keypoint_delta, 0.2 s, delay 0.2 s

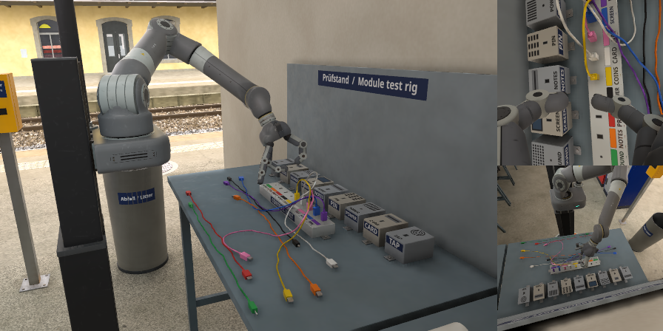R 142 404 1336, 44 84 -32, -90 39 -22, 29, tips 0 -27 157, 30 123 158, 0 25 160, -30 121 160. Base. Camera 554, -1 28 96, 100 3 0

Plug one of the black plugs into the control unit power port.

R467447543465534554461521552t500500500i500501499m500500500r500503497 B500500500
